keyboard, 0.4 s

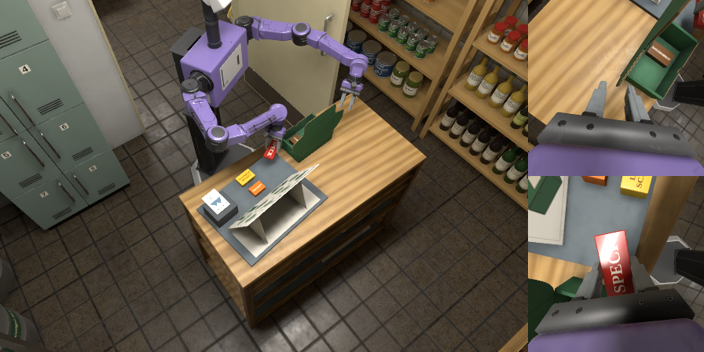R 14 1627 1184, -11 96 -27, -92 0 40, 49. L 375 1520 1355, -21 87 -45, -91 0 42, 34. Base. Camera 2583, -2 85 53, 100 2 0

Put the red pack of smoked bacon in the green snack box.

R> d43 r26 w37 q16 x2
